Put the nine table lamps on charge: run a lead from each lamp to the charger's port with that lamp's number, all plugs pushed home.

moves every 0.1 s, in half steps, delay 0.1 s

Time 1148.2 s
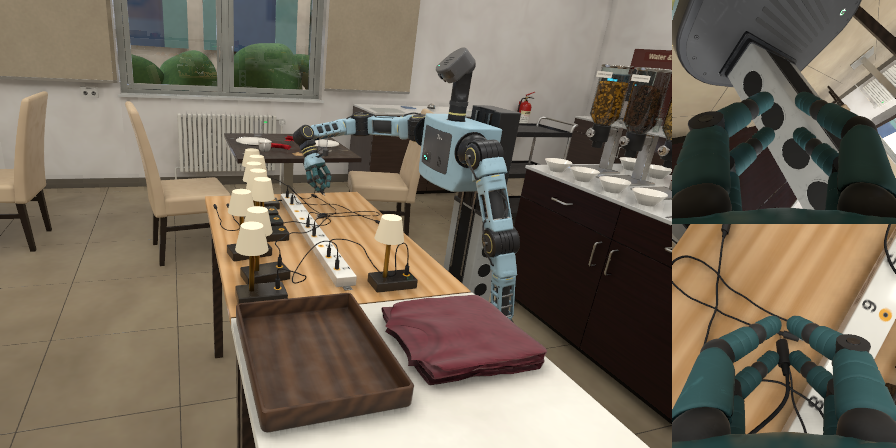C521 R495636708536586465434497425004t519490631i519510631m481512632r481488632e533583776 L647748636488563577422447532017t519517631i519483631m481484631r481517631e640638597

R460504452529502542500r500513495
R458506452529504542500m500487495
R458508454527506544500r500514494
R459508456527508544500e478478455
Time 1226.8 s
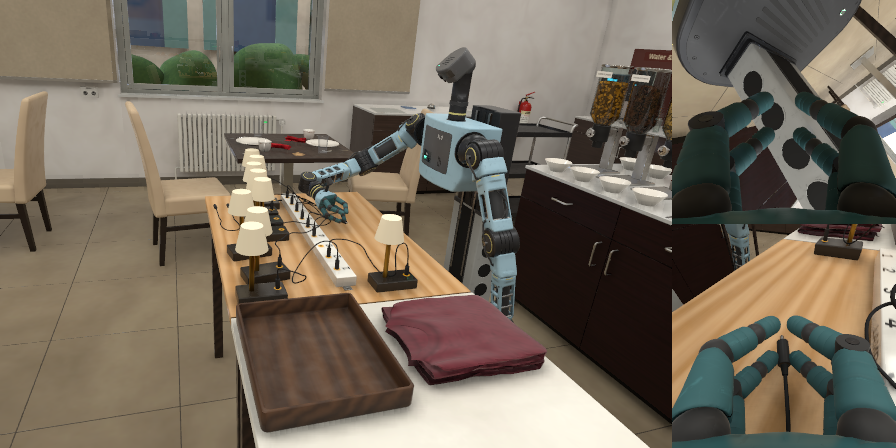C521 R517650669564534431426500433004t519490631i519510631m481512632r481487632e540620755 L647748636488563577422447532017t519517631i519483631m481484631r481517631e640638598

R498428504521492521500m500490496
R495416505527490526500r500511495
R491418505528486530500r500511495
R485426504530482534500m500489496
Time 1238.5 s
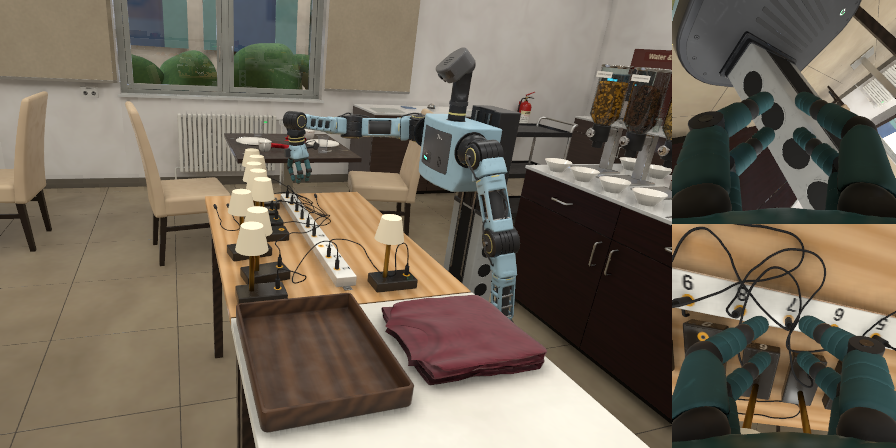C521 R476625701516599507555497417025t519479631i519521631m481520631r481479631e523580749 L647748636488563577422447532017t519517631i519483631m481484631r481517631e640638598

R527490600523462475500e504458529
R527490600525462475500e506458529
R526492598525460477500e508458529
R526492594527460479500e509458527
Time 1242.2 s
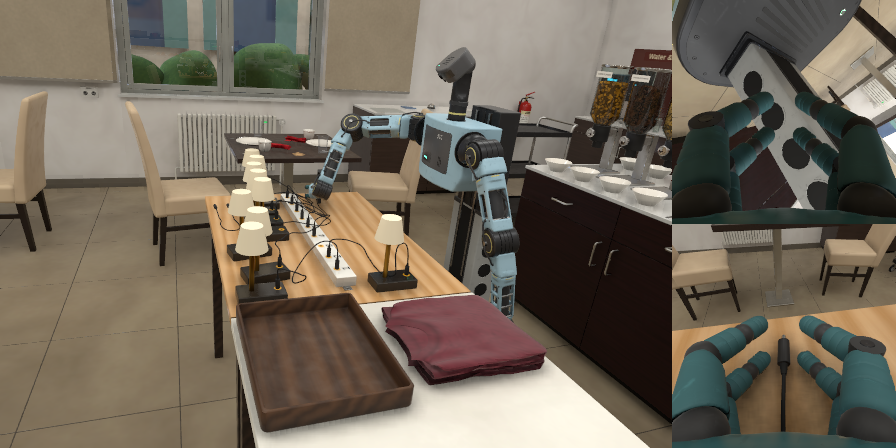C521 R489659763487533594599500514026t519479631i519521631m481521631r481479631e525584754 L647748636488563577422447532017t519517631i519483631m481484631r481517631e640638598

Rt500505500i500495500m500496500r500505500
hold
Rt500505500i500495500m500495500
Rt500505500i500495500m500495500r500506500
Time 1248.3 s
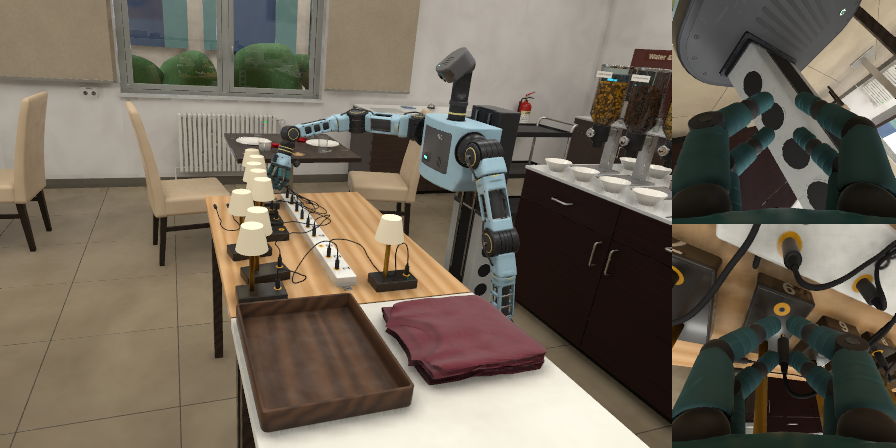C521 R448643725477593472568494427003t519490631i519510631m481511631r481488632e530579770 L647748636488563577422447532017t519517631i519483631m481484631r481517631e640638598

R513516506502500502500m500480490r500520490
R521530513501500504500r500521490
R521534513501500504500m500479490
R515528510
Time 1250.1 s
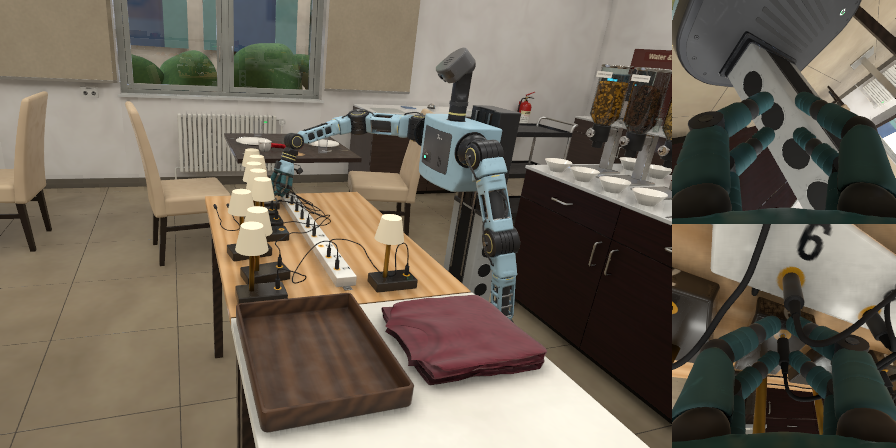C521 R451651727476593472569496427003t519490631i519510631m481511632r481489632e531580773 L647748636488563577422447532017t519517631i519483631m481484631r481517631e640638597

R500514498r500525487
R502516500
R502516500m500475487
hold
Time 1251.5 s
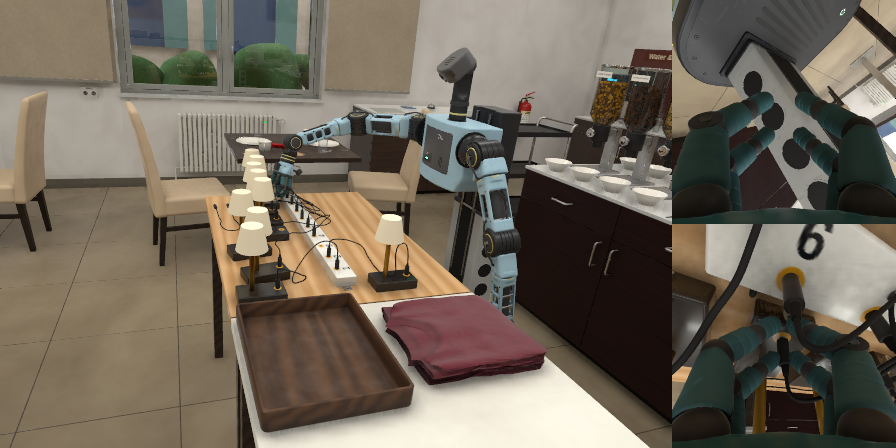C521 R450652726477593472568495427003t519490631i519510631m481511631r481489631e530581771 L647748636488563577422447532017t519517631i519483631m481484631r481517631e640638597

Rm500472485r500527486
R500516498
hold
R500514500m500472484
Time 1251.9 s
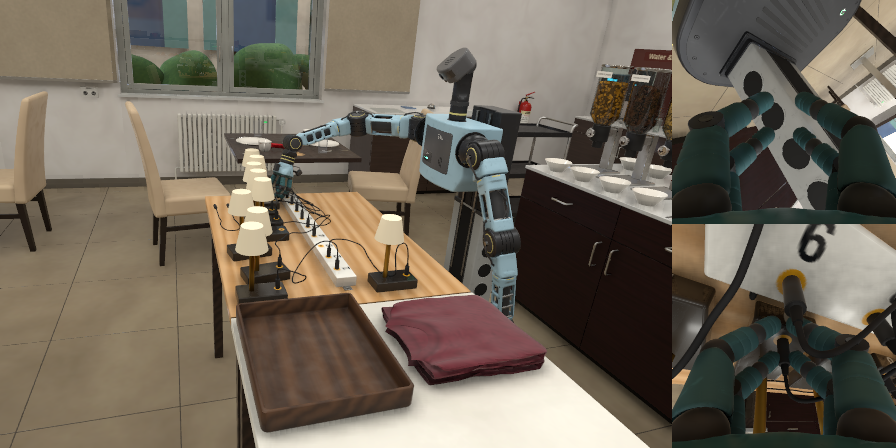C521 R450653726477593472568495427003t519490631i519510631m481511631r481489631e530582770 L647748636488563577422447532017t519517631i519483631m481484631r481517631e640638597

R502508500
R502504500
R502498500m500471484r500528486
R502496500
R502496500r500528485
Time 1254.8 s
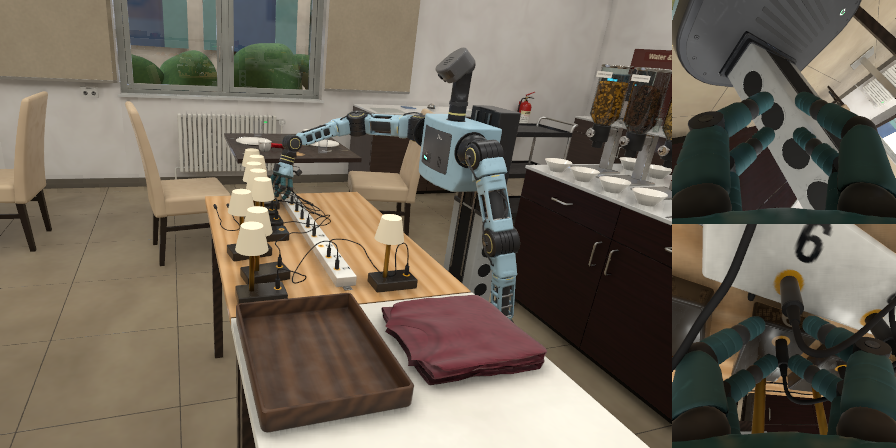C521 R450653726478594473568495427033t519475630i519525630m481512624r481487625e530581771 L647748636488563577422447532017t519517631i519483631m481484631r481517631e640638597

Ri500506501m500505503r500497502
R502494502t500498501m500507504r500495503
R504486502t500502499i500506501m500509504r500491504
R509466509t500503499m500510504r500490504
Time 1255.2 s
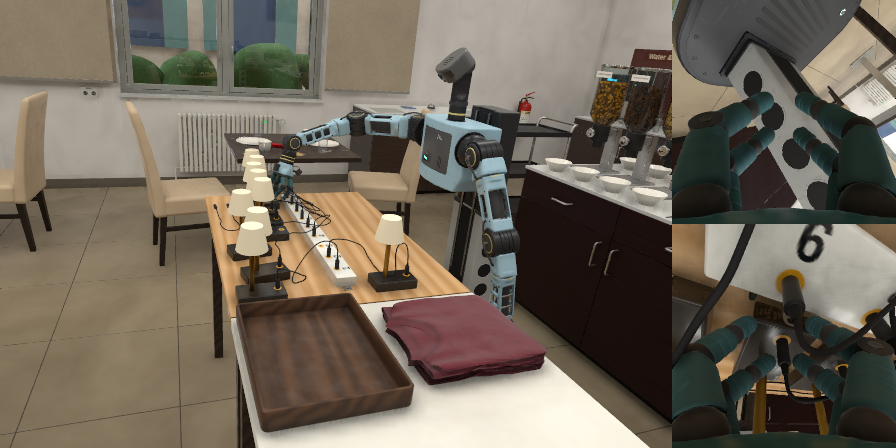C521 R450653726478594473568495427042t519470632i519529631m481518628r481482628e530581771 L647748636488563577422447532017t519517631i519483631m481484631r481517631e640638597

R512444514i500499500m500508503r500491503
R516420518500498502500m500506502
R516400518500496502500t500501500r500497501e520462533
R512384516499492504500i500498500e517456526
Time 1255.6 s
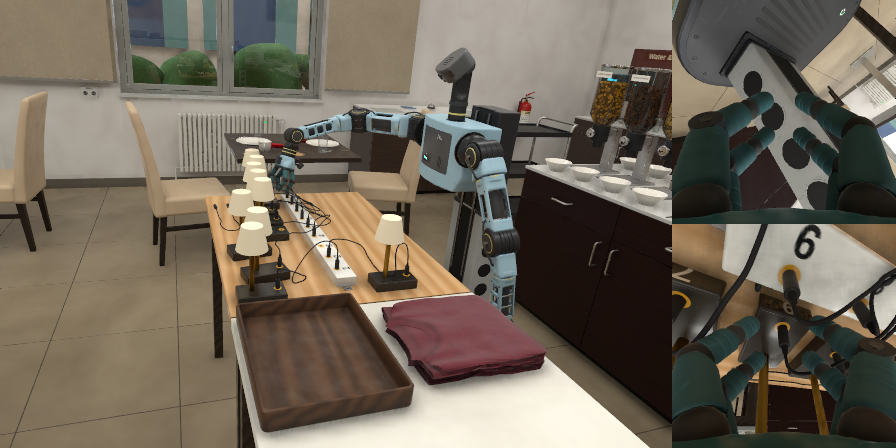C521 R452644728478594473569495427040t519472631i519529631m481526631r481474631e532579774 L647748636488563577422447532017t519517631i519483631m481484631r481517631e640638597

R509374509498488504500t500505500i500495500m500495500r500504500
R508370501497486508500i500495500
R509368495495486509500t500505500i500495500r500505500
R515366492494488511500t500503499i500494498m500494498r500505499
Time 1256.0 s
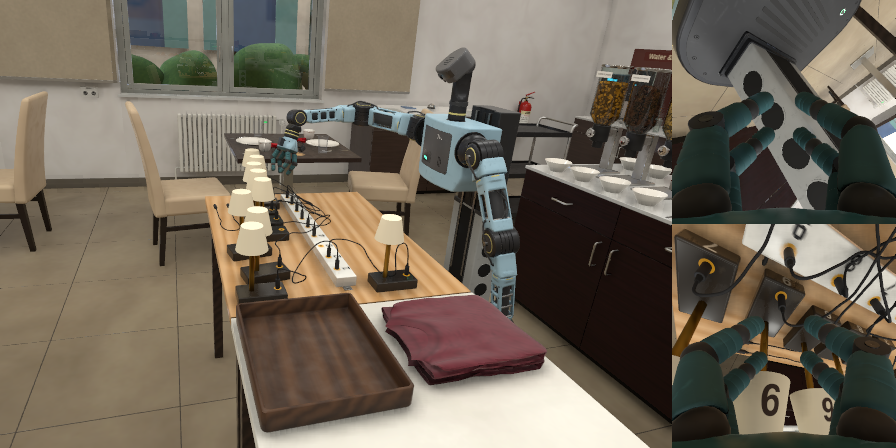C521 R453622729476592470573497432030t519477631i519524631m481522631r481477631e536571779 L647748636488563577422447532017t519517631i519483631m481484631r481517631e640638597

R521368493494490511500t500510497i500484495m500485495r500515496
R519378494495494509500t500503499i500495499m500495499r500504499e517464512
R515392496495496507500t500507498i500490497m500490497r500510497
R507420495495496505500t500496502i500507503m500508503r500493503
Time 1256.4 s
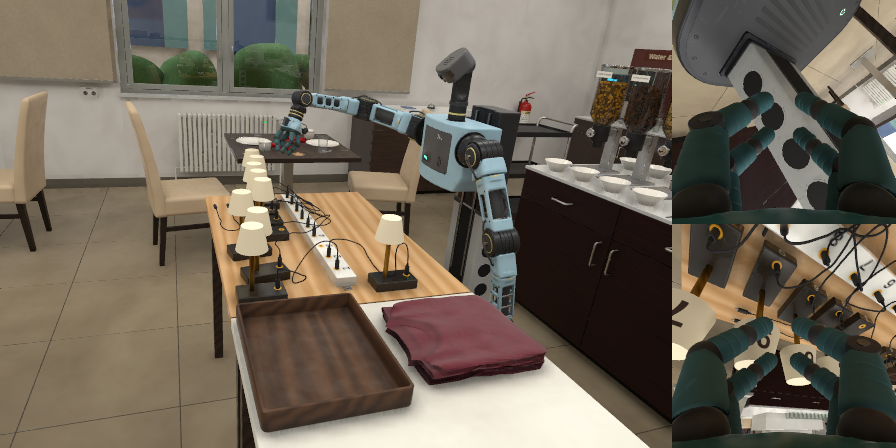C521 R455605728472590467576500435015t519483629i519514629m481513629r481486629e538567781 L647748636488563577422447532017t519517631i519483631m481484631r481517631e640638597

R502446496r500493502
R502470498t500495502
Ri500504501
hold
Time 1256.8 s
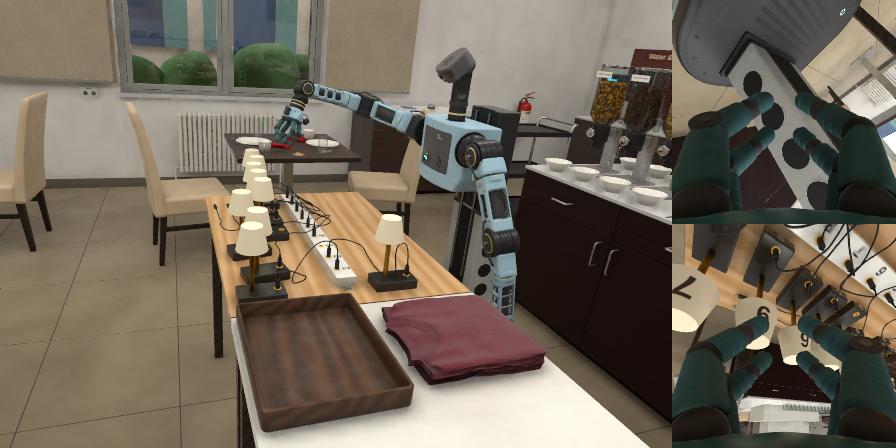C521 R456596728471589465577500436024t519480631i519520631m481520631r481480631e538564781 L647748636488563577422447532017t519517631i519483631m481484631r481517631e640638597

hold
hold
hold
B499496500
B496490501
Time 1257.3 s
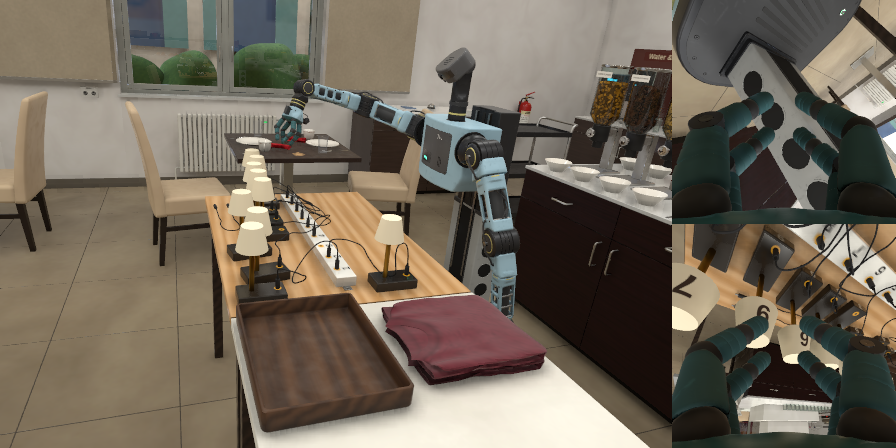C521 R456596728471589465577500436025t519479631i519521631m481521631r481479631e538564781 L647748636488563577422447532017t519517631i519483631m481484631r481517631e640638597

B494482503
B491475505
R501500506 B489468505
B486461506
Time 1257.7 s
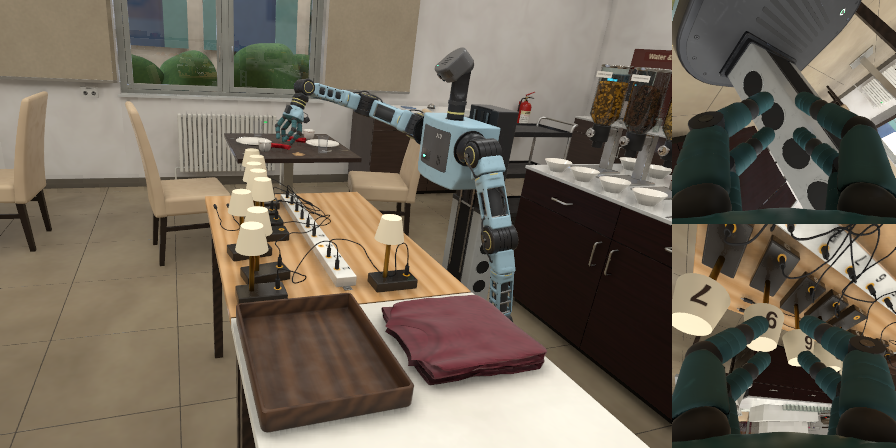C521 R456596737471589465578500437025t519479631i519521631m481521631r481479631e538564791 L648748647487563577421447531017t519517631i519483631m481484631r481517631e642638609

B484455507
B482450508
B481445509
B480440510
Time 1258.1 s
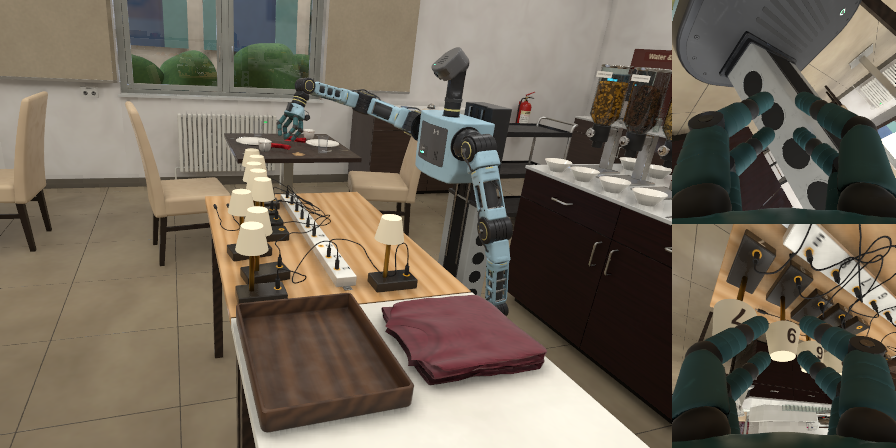C521 R456596755472589464579500439025t519479631i519521631m481521631r481479631e537564812 L650748670485563576421447529017t519517631i519483631m481484631r481517631e644638631

B479437510
B477435510
B476433511
B476431511
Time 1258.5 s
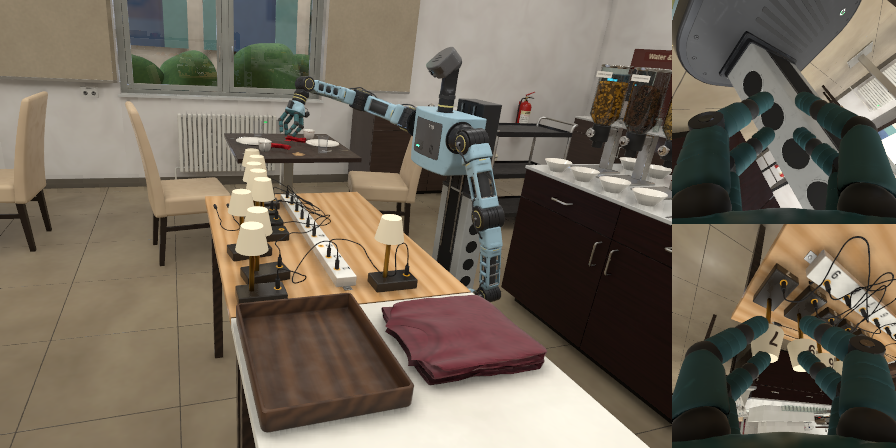C521 R455596779473589463581500441025t519479631i519521631m481521631r481479631e534564838 L652748700483563576420447526017t519517631i519483631m481484631r481517631e647638661

B477431511
B477432511
B477434511
B478436510
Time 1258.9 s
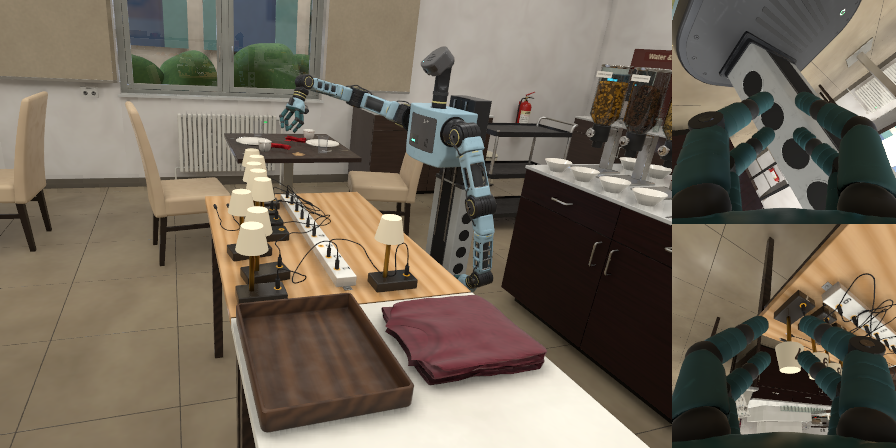C521 R453596805475589462583500444025t519479631i519521631m481521631r481479631e530564866 L652748732481563575419447524017t519517631i519483631m481484631r481517631e649638693

B479439510
B480443509
B482447509
B484453508
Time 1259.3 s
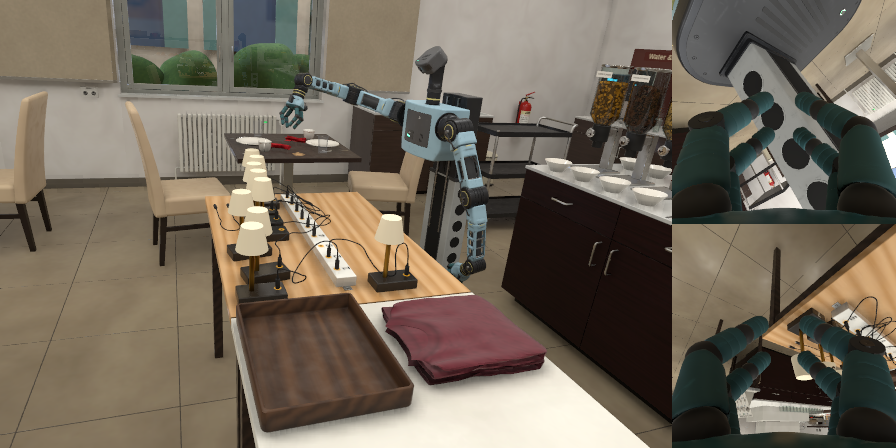C521 R451596826476589461585500447025t519479631i519521631m481521631r481479631e526564889 L652748759478563574418447522017t519517631i519483631m481484631r481517631e650638720

B486459507
B487465505
B490471504
B492479503
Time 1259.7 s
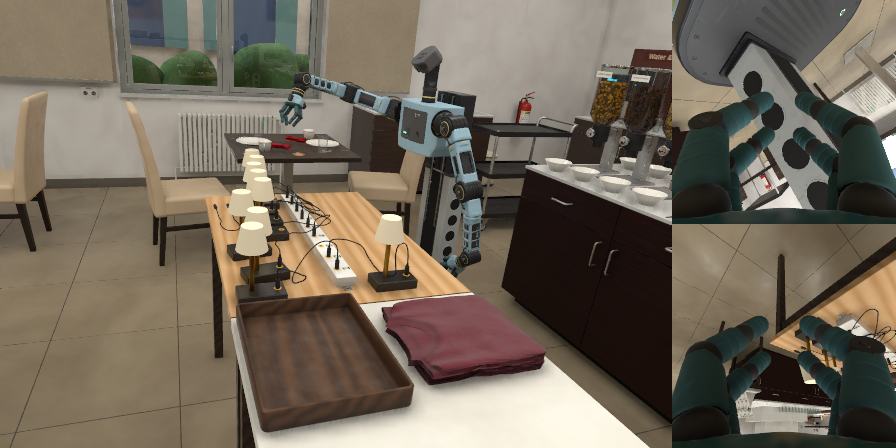C521 R450596840476589461585500448025t519479631i519521631m481521631r481479631e524564904 L652748776477563574418447520017t519517631i519483631m481484631r481517631e650638737

B495486502
hold
B500497503
B500496508
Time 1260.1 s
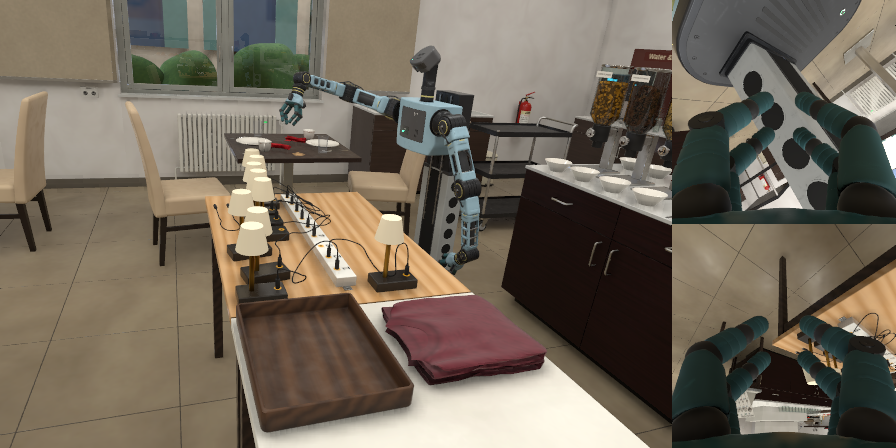C521 R449596843477589461586500449025t519479631i519521631m481521631r481479631e523564907 L652748780477563574418447520017t519517631i519483631m481484631r481517631e651638741

B499491515
B498486522
B498482529
B498478536
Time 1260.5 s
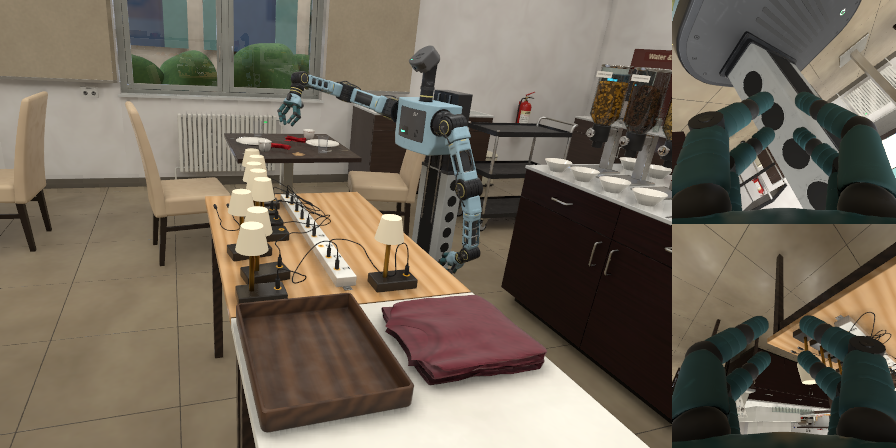C521 R447596837479589459589500454025t519479631i519521631m481521631r481479631e516564906 L653748787472563572417447514017t519517631i519483631m481484631r481517631e654638748

B498474542
B498470548
B498467553
B497463558
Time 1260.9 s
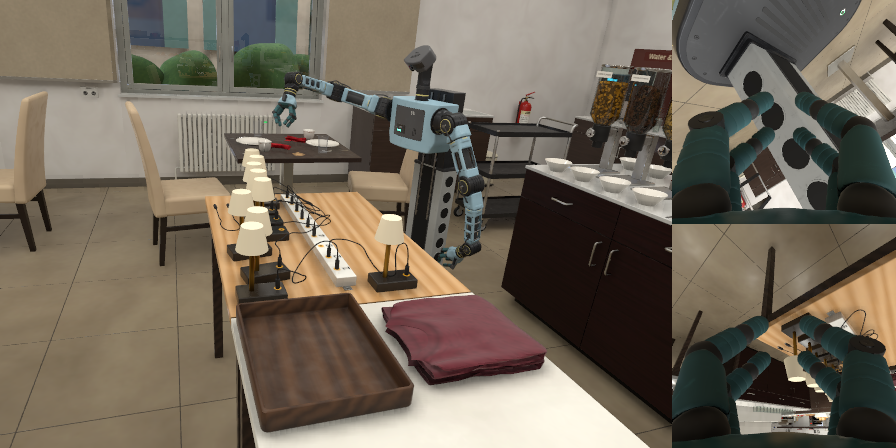C521 R443596826484589457594500465025t519479631i519521631m481521631r481479631e506564904 L653748801464563569416447504017t519517631i519483631m481484631r481517631e659638760

B497460563
B498457568
B498455572
B498453576
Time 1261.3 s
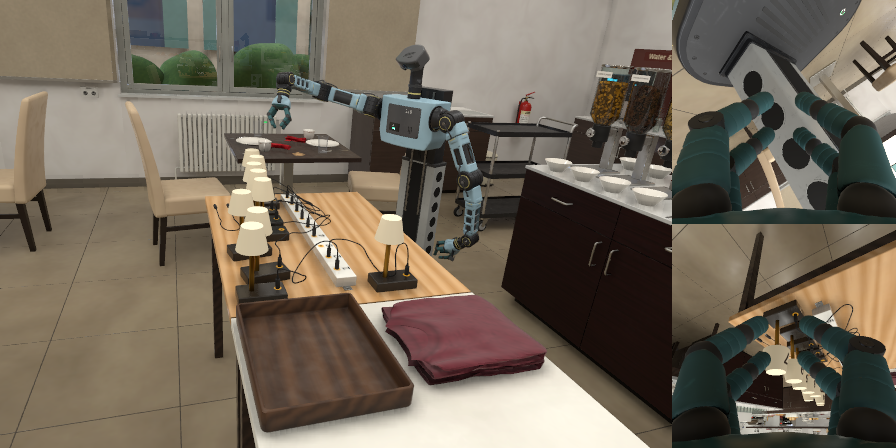C521 R440596808493589455599500483025t519479631i519521631m481521631r481479631e487564896 L651748824451563560416447488017t519517631i519483631m481484631r481517631e664638783

B498451579
B498449582
B497448583
B497447585
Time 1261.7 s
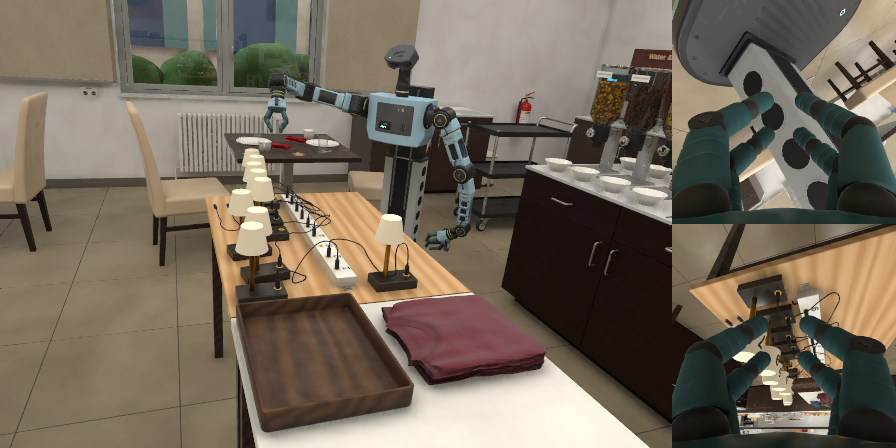C521 R441596781505589455599500510025t519479631i519521631m481521631r481479631e461564877 L640748853437563545422447466017t519517631i519483631m481484631r481517631e663638821

B498447586
B498446586
B498446585
B498447585
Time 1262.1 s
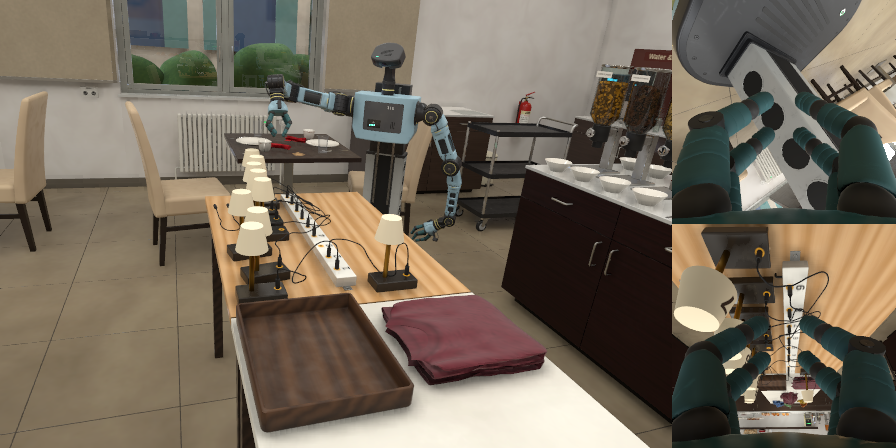C521 R449596758516589457594500535025t519479631i519521631m481521631r481479631e444564855 L623748878428563527434447448017t519517631i519483631m481484631r481517631e653638853

B498448583
B497449581
B497451579
B498453576
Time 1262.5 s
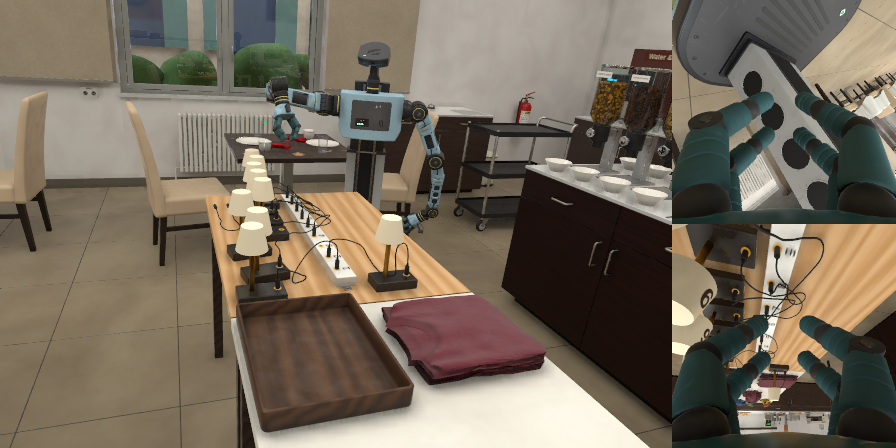C521 R462596738526589463582500557025t519479631i519521631m481521631r481479631e433564831 L602748897423563509448447433017t519517631i519483631m481484631r481517631e637638880

B498455572
B498457568
B498460564
B498463559
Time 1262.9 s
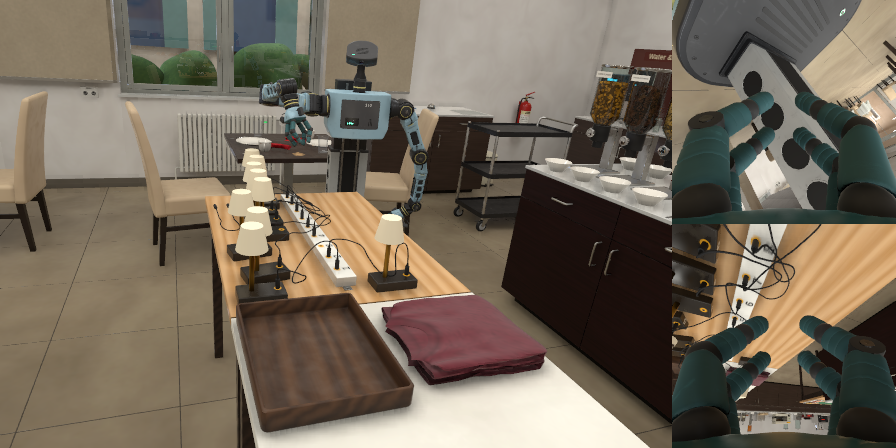C521 R476596723533589469569500573025t519479631i519521631m481521631r481479631e429564809 L581748908423563493463447424017t519517631i519483631m481484631r481517631e619638898

B497467554
B497470548
B498474542
B498478535
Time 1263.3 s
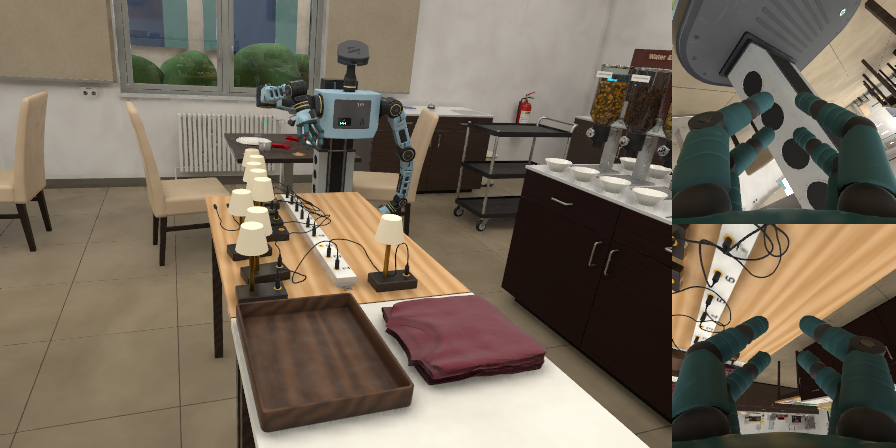C521 R487596716537589473558500581025t519479631i519521631m481521631r481479631e428564797 L566748913424563483474447420017t519517631i519483631m481484631r481517631e607638907

B498482529
B499486523
B499490516
B499495508
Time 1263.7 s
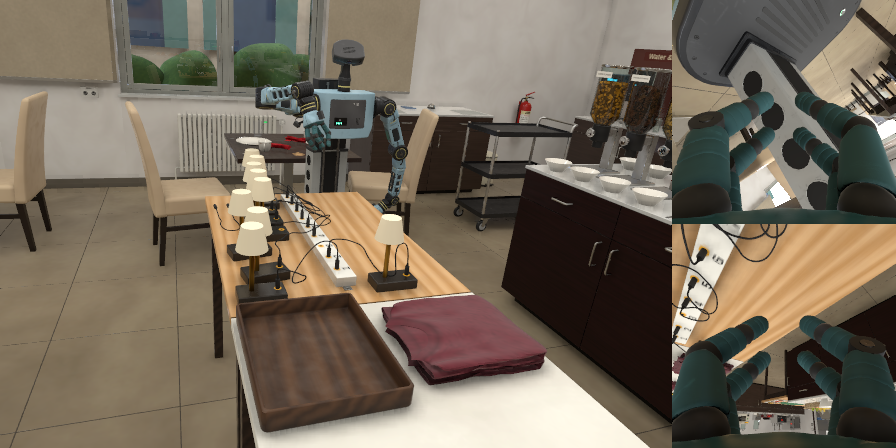C521 R494596712539589477551500586025t519479631i519521631m481521631r481479631e429564786 L556748915426563477480447418017t519517631i519483631m481484631r481517631e595638914

B500497502
B500495500
B499489500
B498483500
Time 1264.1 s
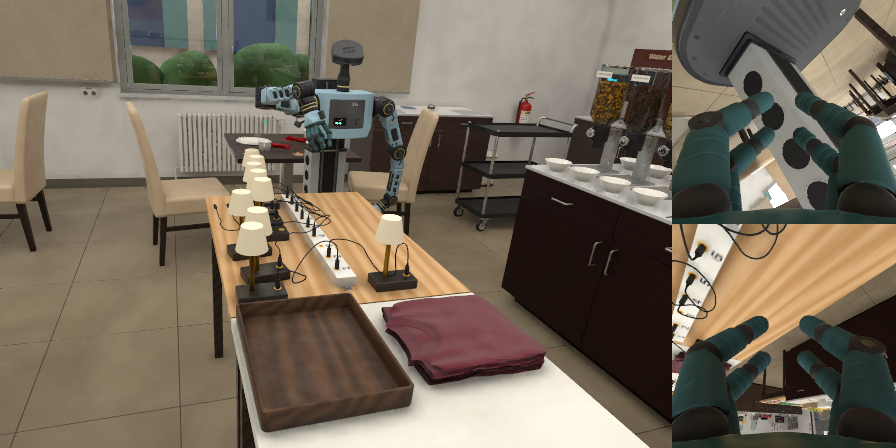C521 R494596712539589477551500586025t519479631i519521631m481521631r481479631e428564785 L555748914426563476481447418017t519517631i519483631m481484631r481517631e594638914

B497476499
B496470499
B495464500
B495459500
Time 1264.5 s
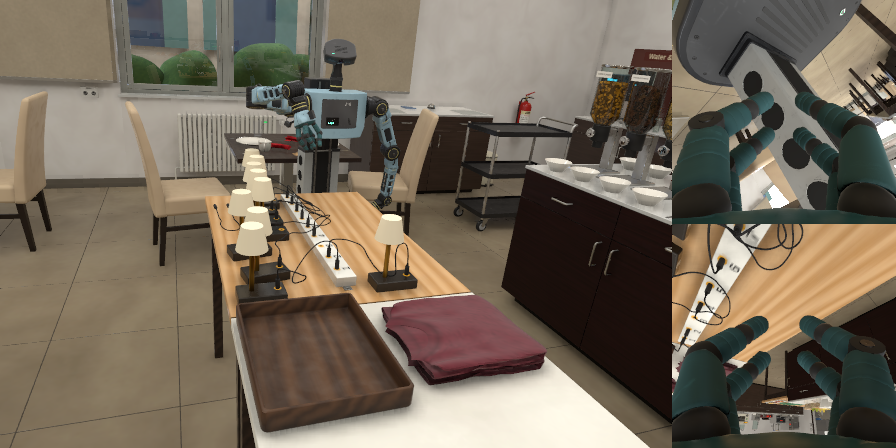C521 R481596708539589477551500586025t519479631i519521631m481521631r481479631e415564781 L542748910426563476481447418017t519517631i519483631m481484631r481517631e581638909

B495454499
B494449499
B493445499
B493441499
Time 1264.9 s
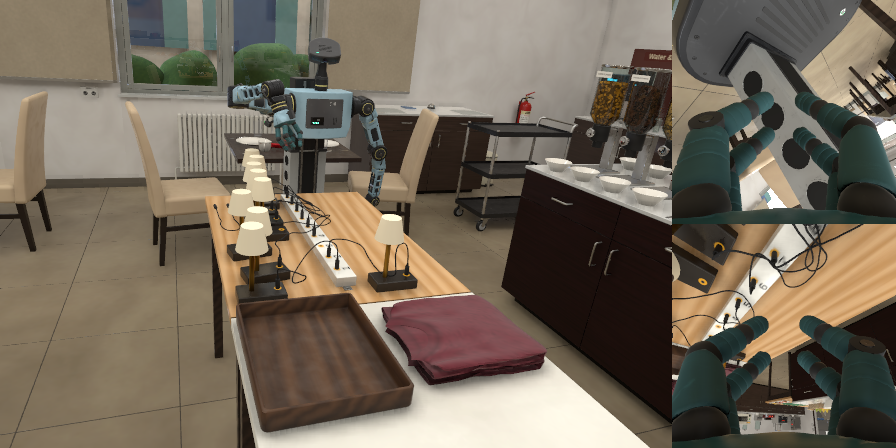C521 R463596702539589477551500586025t519479631i519521631m481521631r481479631e400564776 L525748904426563476481447418017t519517631i519483631m481484631r481517631e566638904

B492437499
B492434500
B492432500
B492431499
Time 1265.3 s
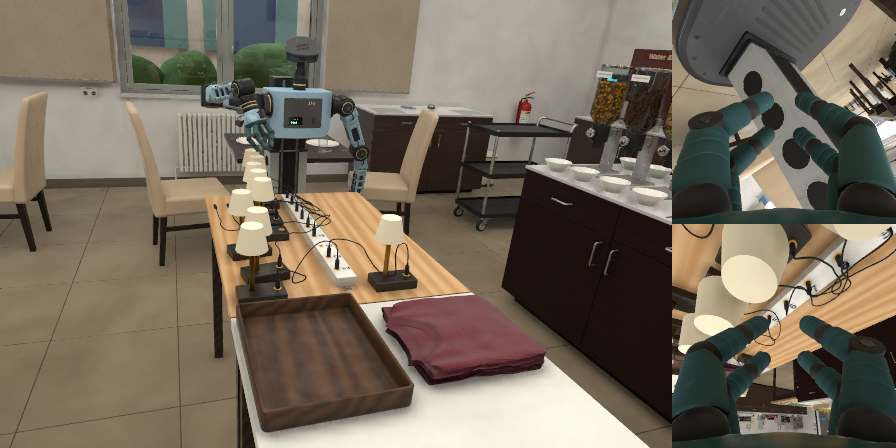C521 R433596692539589477551500586025t519479631i519521631m481521631r481479631e368564765 L495748894426563477481447418017t519517631i519483631m481484631r481517631e534638893

B491429499
B491428499
B491428499
B491428499
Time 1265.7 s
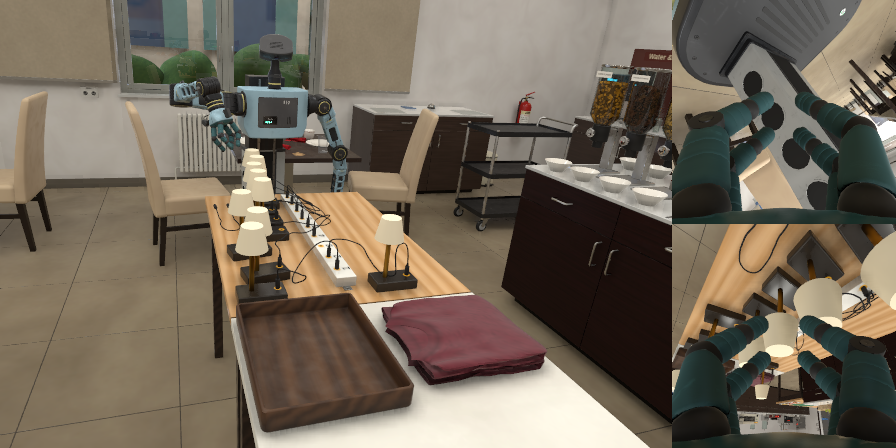C521 R407596684539589477552500586025t519479631i519521631m481521631r481479631e345564758 L469748886426563477480447418017t519517631i519483631m481484631r481517631e512638886

B491429499
B492431499
B492433499
B492436499
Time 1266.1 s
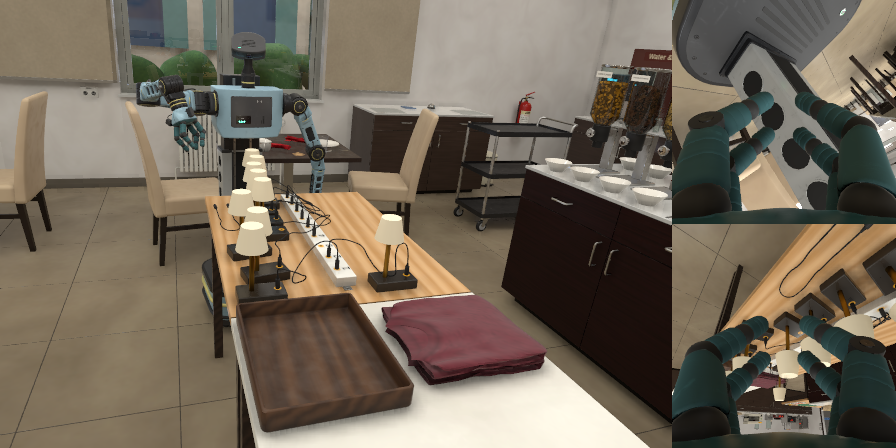C521 R377596674539589476552500585025t519479631i519521631m481521631r481479631e316564749 L440748876426563477480447418017t519517631i519483631m481484631r481517631e483638876

B492439499
B493442499
B494446499
B494451499
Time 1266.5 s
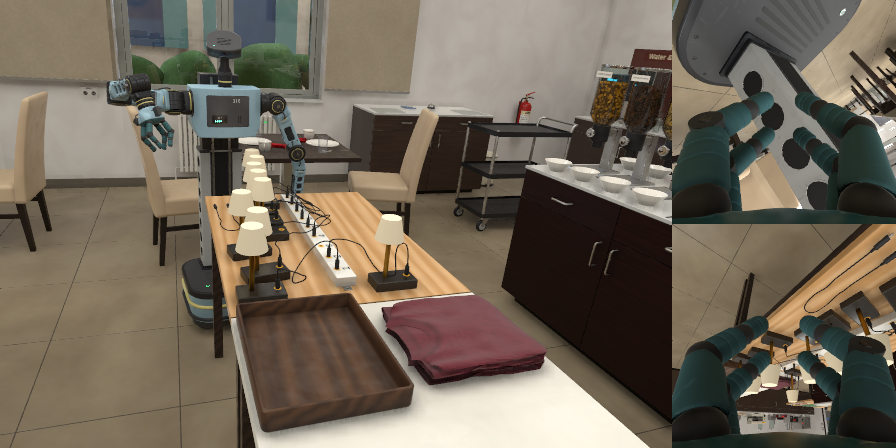C521 R349596665539589476552500585025t519479631i519521631m481521631r481479631e285564740 L413748867426563477480447418017t519517631i519483631m481484631r481517631e452638866

B495456500
B495461500
B496466500
B497472499
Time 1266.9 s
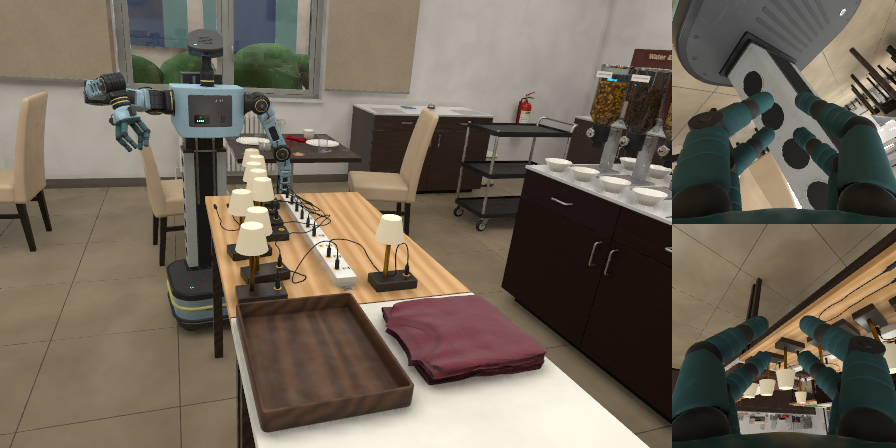C521 R332596660539589476552500585025t519479631i519521631m481521631r481479631e268564734 L396748862426563477480447418017t519517631i519483631m481484631r481517631e436638861

B497478499
B498485500
B499491500
B500496501
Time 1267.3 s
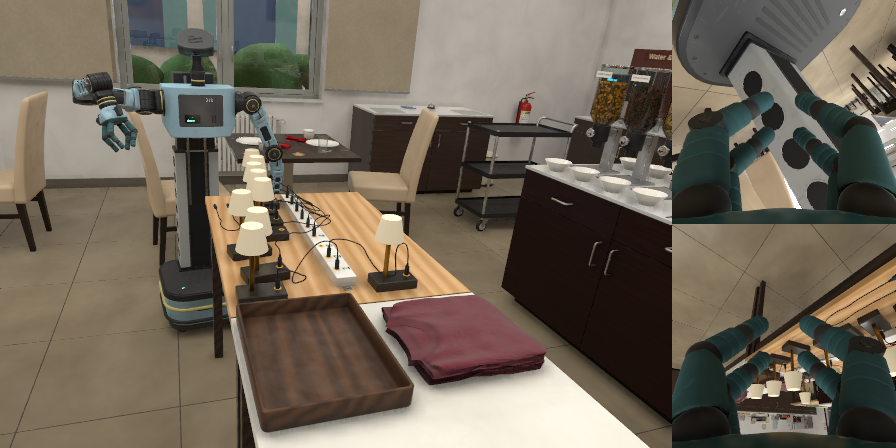C521 R325596658539589476552500585025t519479631i519521631m481521631r481479631e261564732 L390748860426563477479447418017t519517631i519483631m481484631r481517631e429638859

B499497505
B499494511
B499489518
B499485525
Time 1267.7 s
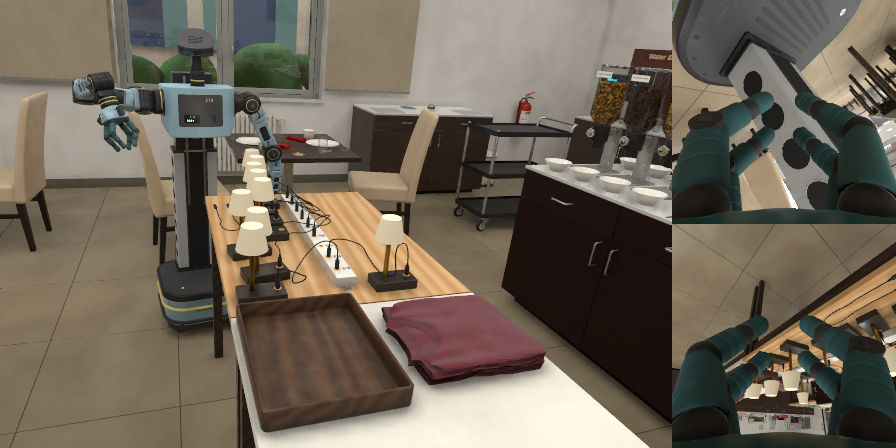C521 R329596657540589477550500587025t519479631i519521631m481521631r481479631e262564729 L386748861426563475482447417017t519517631i519483631m481484631r481517631e425638860

B498480531
B498476538
B498473544
B497469550
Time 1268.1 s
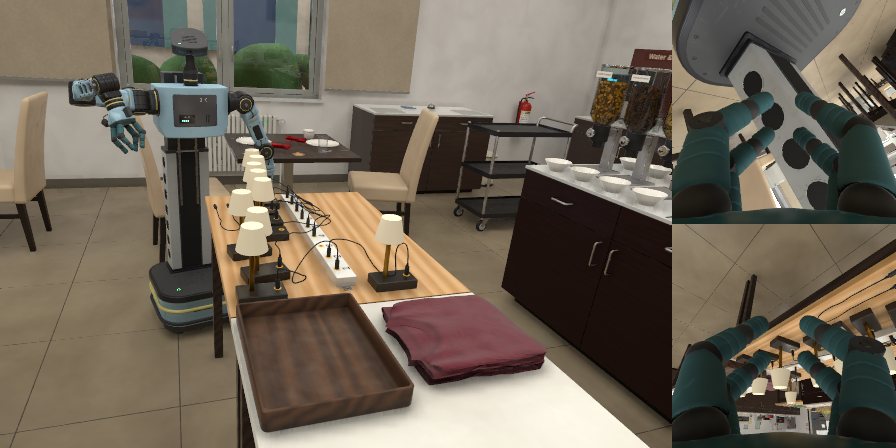C521 R338596653542589482540500592025t519479631i519521631m481521631r481479631e264564717 L374748862430563467491447416017t519517631i519483631m481484631r481517631e412638866

B497466556
B498462561
B498459565
B497457570
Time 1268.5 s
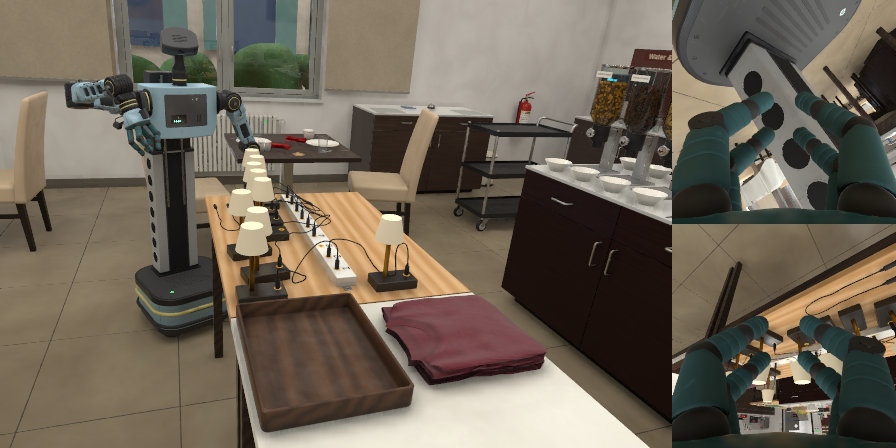C521 R355596649544589490523500597025t519479631i519521631m481521631r481479631e271564699 L353748861437563455506447416017t519517631i519483631m481484631r481517631e390638872

B497455574
B498452577
B498450580
B498449583
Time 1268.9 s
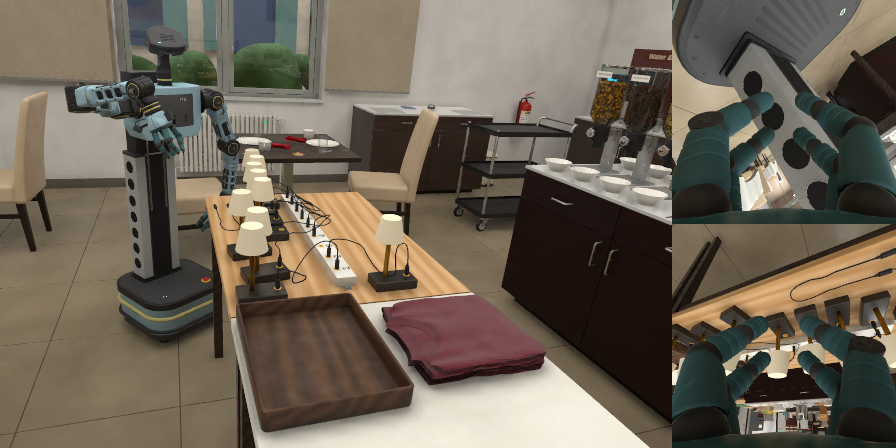C521 R375596649546589499503500600025t519479631i519521631m481521631r481479631e280564684 L330748856447563444523447419017t519517631i519483631m481484631r481517631e369638874

B498448584
B498447585
B497447586
B497447586
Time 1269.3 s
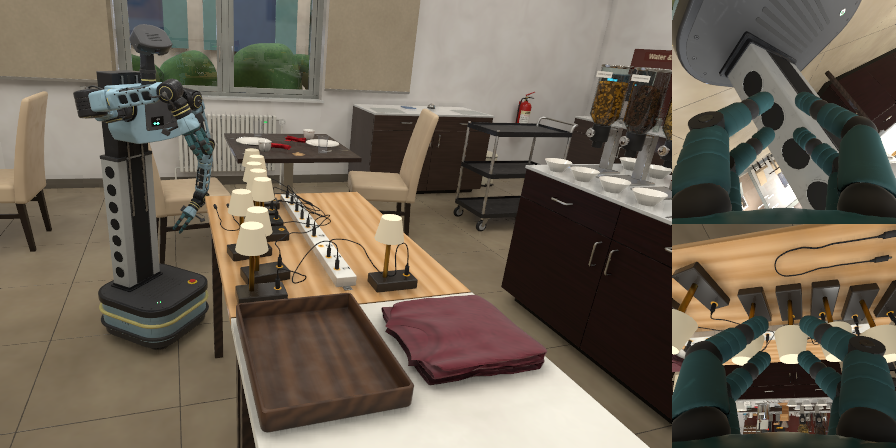C521 R399596653545589510478500598025t519479631i519521631m481521631r481479631e298564664 L304748843463563432543447427017t519517631i519483631m481484631r481517631e337638870

B498448585
B498448584
B498449583
B497450580
